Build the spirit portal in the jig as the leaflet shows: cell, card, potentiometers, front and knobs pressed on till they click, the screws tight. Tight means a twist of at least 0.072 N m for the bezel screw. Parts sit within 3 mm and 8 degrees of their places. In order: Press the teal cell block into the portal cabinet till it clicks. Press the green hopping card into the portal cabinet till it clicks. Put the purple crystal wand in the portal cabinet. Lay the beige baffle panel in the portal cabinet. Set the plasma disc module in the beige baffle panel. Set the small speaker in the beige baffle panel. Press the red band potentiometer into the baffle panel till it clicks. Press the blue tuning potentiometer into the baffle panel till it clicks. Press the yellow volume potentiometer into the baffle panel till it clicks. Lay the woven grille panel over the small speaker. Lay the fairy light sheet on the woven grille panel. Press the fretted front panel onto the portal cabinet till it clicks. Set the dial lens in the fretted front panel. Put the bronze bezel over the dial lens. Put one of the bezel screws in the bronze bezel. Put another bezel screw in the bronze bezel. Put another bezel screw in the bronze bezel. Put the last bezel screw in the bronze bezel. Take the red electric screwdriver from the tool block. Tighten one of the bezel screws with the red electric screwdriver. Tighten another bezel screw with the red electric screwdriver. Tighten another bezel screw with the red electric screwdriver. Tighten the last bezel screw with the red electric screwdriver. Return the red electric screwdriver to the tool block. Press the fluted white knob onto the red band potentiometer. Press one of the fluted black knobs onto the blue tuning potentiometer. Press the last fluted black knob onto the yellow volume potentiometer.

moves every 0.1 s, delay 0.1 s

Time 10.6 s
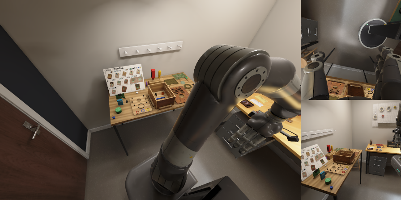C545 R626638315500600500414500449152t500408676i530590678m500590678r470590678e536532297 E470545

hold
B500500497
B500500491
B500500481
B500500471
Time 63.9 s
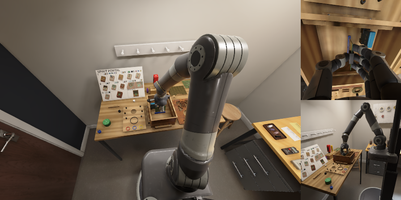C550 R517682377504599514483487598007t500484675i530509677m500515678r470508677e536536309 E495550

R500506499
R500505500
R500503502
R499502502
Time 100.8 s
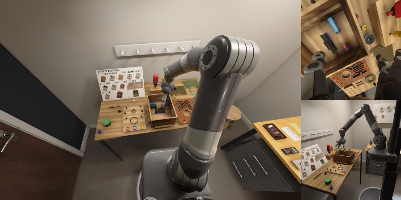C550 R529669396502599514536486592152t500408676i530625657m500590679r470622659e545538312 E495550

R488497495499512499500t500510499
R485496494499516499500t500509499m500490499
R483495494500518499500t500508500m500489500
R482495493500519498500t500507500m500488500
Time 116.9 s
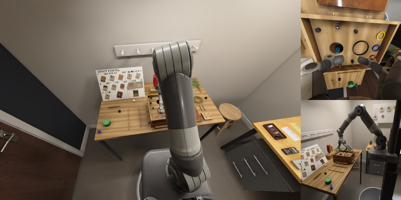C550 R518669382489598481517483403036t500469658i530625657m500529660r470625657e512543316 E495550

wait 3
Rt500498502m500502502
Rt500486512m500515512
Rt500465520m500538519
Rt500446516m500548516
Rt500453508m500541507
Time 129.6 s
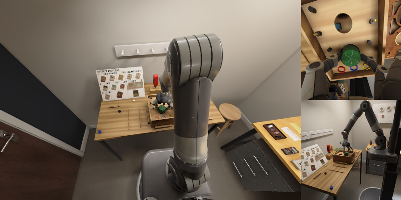C550 R520675370499600498599501490052t500461675i530626656m500536678r470626655e519535304 E495550

R499501499
hold
hold
Rt500516497m500476494
Rt500501500m500499500
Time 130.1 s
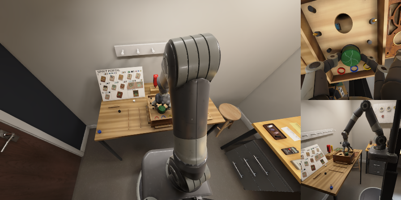C550 R519676370502600501599498490052t500461675i530626656m500536678r470626655e518534302 E495550

Rt500499500m500501500
Rt500497500m500502500
Rt500496500m500502500
Rt500495500m500504500
Ri500499501m500504500r500499501
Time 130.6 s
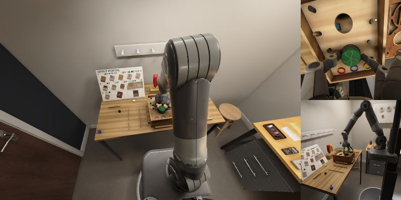C550 R519676370502600501599498490058t500458676i530626656m500540678r470626655e518534303 E495550

hold
hold
hold
R500497500r500500501
R500492500
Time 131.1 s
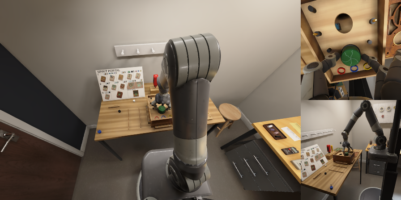C550 R519676370502600501599498490065t500455676i530625656m500543678r470625656e518534303 E495550

R500486499
R500483500
R500487500
R501494501
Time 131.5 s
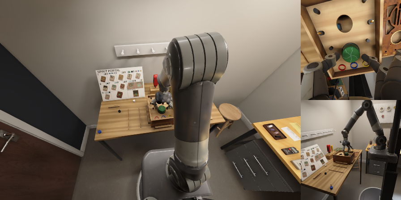C550 R519671370502600501599498490065t500454676i530625656m500543678r470625657e519532299 E495550

hold
R500500500
hold
hold
hold
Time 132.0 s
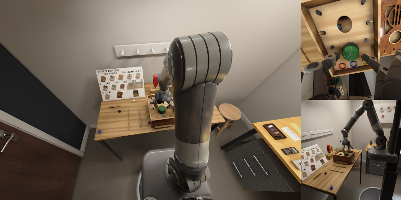C550 R519669370502600501599498490065t500454676i530625656m500543678r470625657e520532298 E495550

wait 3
R502496508501498500500m500501500
R503492516501496500500
R504489524502493501500
R505487531503491501500
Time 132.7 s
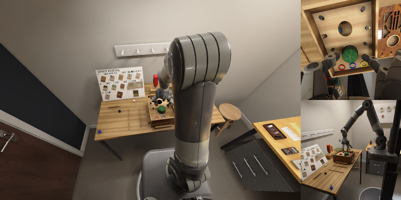C550 R520667375502600502600498494066t500454676i530625656m500544678r470625657e520532299 E495550

R507484539504489502500
R508483546505487502500
R510487552505485502500
R510493554504485503500
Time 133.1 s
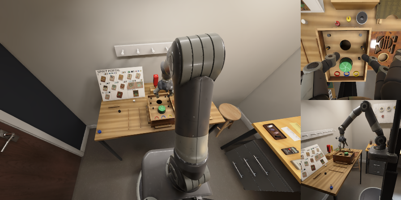C550 R523660393499600508599500512066t500454676i530625656m500544678r470625657e521535305 E495550

R511504554504485502500
R511516550504485501500
R510528540504487500500
R509535530504490499500
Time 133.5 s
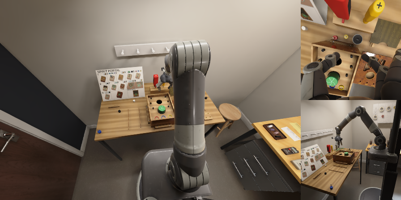C550 R527664416494599511594502535066t500454676i530625656m500544678r470625657e525544321 E495550

R508537521503492498500e509522525
R507535515503494498500e508519520
R505532510502495499500
R503528506502496499500
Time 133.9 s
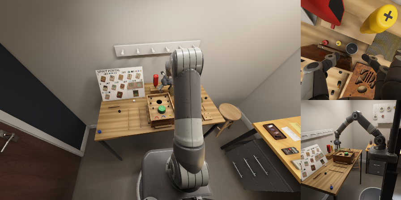C550 R531679425495599514589498546066t500454676i530625656m500544678r470625657e528554333 E495550

R503523504
R502518502501499499500
R501513501
R500510500
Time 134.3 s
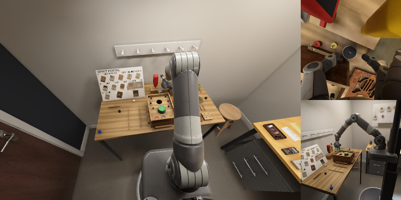C550 R532689427495599515587497549066t500454676i530625657m500544678r470625657e529560338 E495550

R500506499
hold
hold
hold
hold
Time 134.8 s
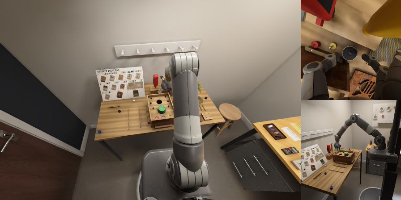C550 R532691427495599515587496549066t500454676i530625657m500544678r470625657e529561339 E495550

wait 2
R500504500
R499509500
R499512500500499500500
R499512500
R500510500
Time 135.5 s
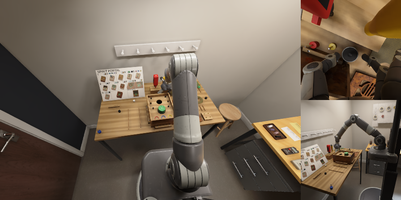C550 R531694427495599515587496550066t500454676i530625657m500544678r470625657e529563340 E495550

R500508500
R500505499
hold
hold
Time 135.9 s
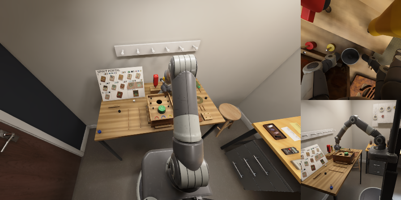C550 R531698426495599515587496550066t500454676i530625657m500544678r470625657e529565341 E495550

hold
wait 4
Rt500508500m500492500
Rt500512500m500488500
Rt500501500m500499500
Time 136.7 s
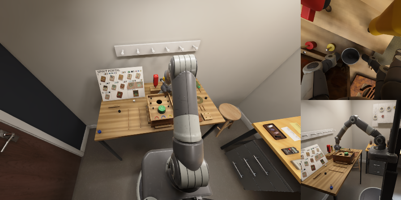C550 R531698426495599515587496550064t500455676i530625657m500543678r470625657e529565341 E495550

Rt500510498i500498502m500485496r500498502
Rt500524493i500495505m500463487r500495504
Rt500540485i500492507m500443472r500492507
Rt500541483i500491507m500444471r500492506
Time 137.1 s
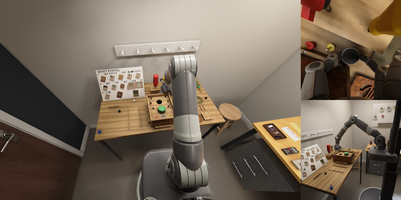C550 R531698426495599515587496550050t500461675i530624658m500535677r470623658e529565341 E495550

Rt500542482i500492506m500443470r500492506
Rt500542483i500492506r500492506
Rt500541483i500492505r500492505
Ri500492505r500492505
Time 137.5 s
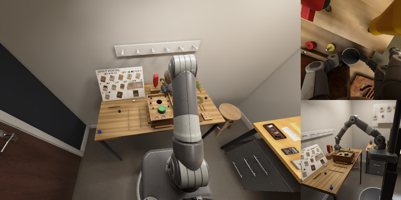C550 R531698426495599515587496550048t500463675i530614666m500534677r470614666e529565341 E495550

Ri500515488r500515488
hold
hold
hold
